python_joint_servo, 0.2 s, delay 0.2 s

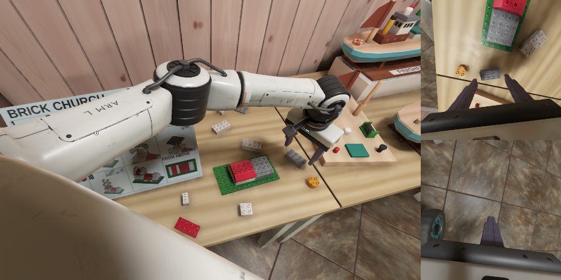R joints -16 9 9 28 -87 -3 -97, 73 -423 333, 19 -27 -94, -5 -96 26, 0. L joints 78 -8 -95 46 -102 69 -150, 581 -75 792, 19 -9 -98, 46 89 0, 80. Torso joints 343. Base. Head 25 52. Camera 138 32 1305, 56 26 -79, 42 -91 0
right.servo_j([-0.286, 0.156, 0.162, 0.488, -1.518, -0.057, -1.698])
right.gripper.move(0.000)
left.servo_j([1.363, -0.134, -1.665, 0.810, -1.785, 1.196, -2.621])
left.gripper.move(0.080)
torso.move(0.343)
base.move(0.000, 0.000, 0.000)
head.move(0.437, 0.907)

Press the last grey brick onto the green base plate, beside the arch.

right.servo_j([-0.286, 0.156, 0.162, 0.487, -1.518, -0.057, -1.697])
left.servo_j([1.314, -0.161, -1.686, 0.747, -1.799, 1.152, -2.635])
left.gripper.move(0.040)
